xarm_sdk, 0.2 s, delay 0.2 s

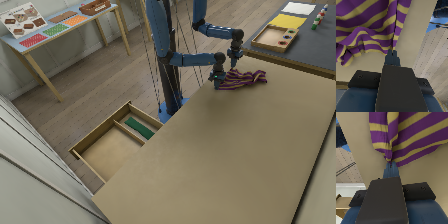R 347 -39 813, 0 0 -100, 98 19 0, 2. L 347 182 856, 0 0 -100, -99 14 0, 2. Base. Camera 811 -938 1698, -50 45 -74, 76 64 -13
right.set_servo_cartesian([347.5, -38.6, 813.3, 180.0, -0.3, 100.7])
right.set_gripper_position(21)
left.set_servo_cartesian([346.7, 181.6, 856.2, -179.9, 0.1, -98.1])
left.set_gripper_position(15)
base.move(0.0, 0.0, 0.0)

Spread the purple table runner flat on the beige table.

right.set_servo_cartesian([355.4, -40.4, 836.0, 180.0, -0.2, 100.8])
right.set_gripper_position(39)
left.set_servo_cartesian([354.4, 180.6, 868.9, -180.0, 0.1, -98.1])
left.set_gripper_position(0)
base.move(0.0, -0.1, 0.0)
